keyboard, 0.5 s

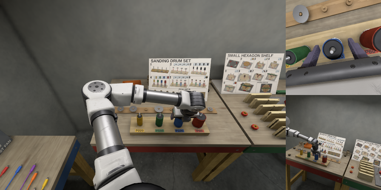R 203 545 433, -1 92 39, 100 1 0, 75. Base. Head 0 41. Camera 634, 0 66 75, 100 0 0

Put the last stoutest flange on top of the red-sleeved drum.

> a35 r61 w45 k2
